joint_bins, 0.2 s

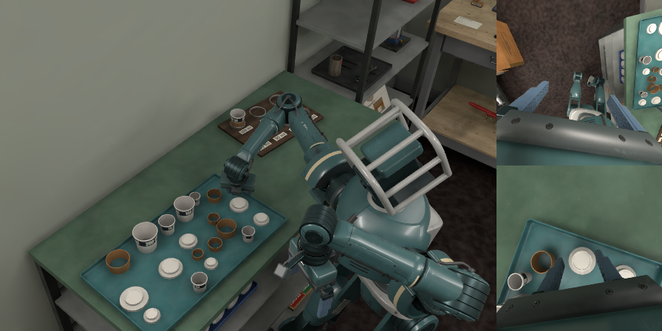R joints 67 102 -78 132 -104 103 -24, 223 -473 71, -24 -35 -90, -82 57 0, 58. L joints 156 31 -121 85 -37 105 -134, 378 176 428, 0 0 -100, 0 -100 0, 110. Torso joints 369. Base. Camera 820 736 1422, -34 -66 -67, -90 44 2

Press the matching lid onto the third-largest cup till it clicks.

123 123 124 127 123 124 134 135 128 128 128 128 128 128 128 255 128 128 128 128
